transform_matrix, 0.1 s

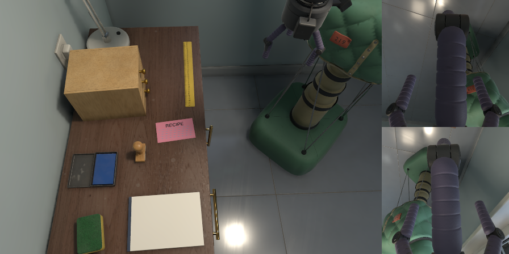R 370 -497 345, 0 0 -100, 0 -100 0, 102. L 568 -89 334, 0 0 -100, 0 -100 0, 102. Camera 1063 57 824, -34 -32 -88, -68 73 0
right matrix: 1.000 0.001 -0.001 0.370 0.001 -1.000 0.002 -0.497 -0.001 -0.002 -1.000 0.345; gripper: 0.102
left matrix: 1.000 0.001 -0.003 0.568 0.001 -1.000 0.002 -0.089 -0.003 -0.002 -1.000 0.334; gripper: 0.102

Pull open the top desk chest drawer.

right matrix: 1.000 0.001 -0.001 0.369 0.001 -1.000 0.002 -0.498 -0.001 -0.002 -1.000 0.314
left matrix: 1.000 0.001 -0.001 0.568 0.001 -1.000 0.001 -0.090 -0.001 -0.001 -1.000 0.302
